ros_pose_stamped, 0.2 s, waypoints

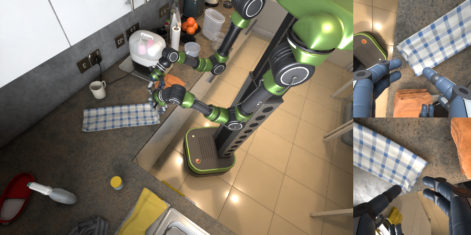R 538 -71 1071, 14 17 -98, -82 -53 -21, 35, tips 0 -27 145, 12 25 147, -12 25 146. L 539 59 1074, 14 -17 -98, 82 -53 21, 35, tips 0 26 145, 12 -26 146, -12 -26 147. Base. Camera 568 650 1903, -14 -52 -84, -99 12 9
right_pose: {position: {x: 0.5385, y: -0.0705, z: 1.0709}, orientation: {x: -0.875, y: 0.472, z: -0.020, w: 0.109}}
right_gripper: {position: 0.0348}
right_thumb: {thumb_x: 0.0000, thumb_y: -0.0266, thumb_z: 0.1454}
right_index: {index_x: 0.0115, index_y: 0.0253, index_z: 0.1466}
right_middle: {middle_x: -0.0115, middle_y: 0.0253, middle_z: 0.1464}
left_pose: {position: {x: 0.5391, y: 0.0591, z: 1.0740}, orientation: {x: 0.875, y: 0.472, z: 0.020, w: 0.109}}
left_gripper: {position: 0.0348}
left_thumb: {thumb_x: 0.0000, thumb_y: 0.0263, thumb_z: 0.1454}
left_index: {index_x: 0.0115, index_y: -0.0257, index_z: 0.1464}
left_middle: {middle_x: -0.0115, middle_y: -0.0255, middle_z: 0.1467}
base: {forward: 0.0000, left: 0.0000, turn_left: 0.000}

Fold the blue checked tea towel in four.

right_pose: {position: {x: 0.5385, y: -0.0705, z: 1.0709}, orientation: {x: -0.875, y: 0.472, z: -0.021, w: 0.108}}
right_gripper: {position: 0.0347}
right_thumb: {thumb_x: 0.0000, thumb_y: -0.0275, thumb_z: 0.1453}
right_index: {index_x: 0.0115, index_y: 0.0254, index_z: 0.1466}
right_middle: {middle_x: -0.0115, middle_y: 0.0254, middle_z: 0.1464}
left_pose: {position: {x: 0.5396, y: 0.0605, z: 1.0737}, orientation: {x: 0.875, y: 0.472, z: 0.017, w: 0.109}}
left_gripper: {position: 0.0340}
left_index: {index_x: 0.0115, index_y: -0.0258, index_z: 0.1464}
left_middle: {middle_x: -0.0115, middle_y: -0.0252, middle_z: 0.1466}
base: {forward: -0.0062, left: -0.0267, turn_left: 0.047}
